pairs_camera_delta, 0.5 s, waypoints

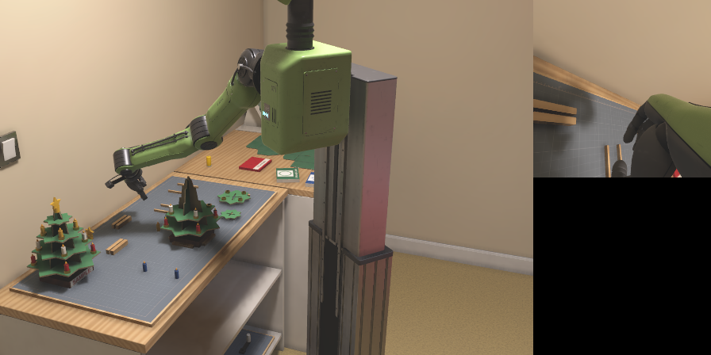R -430 66 2055, 41 74 54, -47 -34 82, 15, tips 17 26 107, 17 68 108, 6 44 74, -10 40 66. Base. Camera 949, -1 -92 -38

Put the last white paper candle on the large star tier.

position x=+85 y=+86 z=-4 rotation rx=+0.9 ry=+22.6 rz=+10.0 thumb thumb_x=+0 thumb_y=+0 thumb_z=+0 index index_x=+0 index_y=+0 index_z=+0 middle middle_x=+0 middle_y=+0 middle_z=+0 ring ring_x=+0 ring_y=+0 ring_z=+0 | base forward=+0 left=+0 turn_left=+0.0
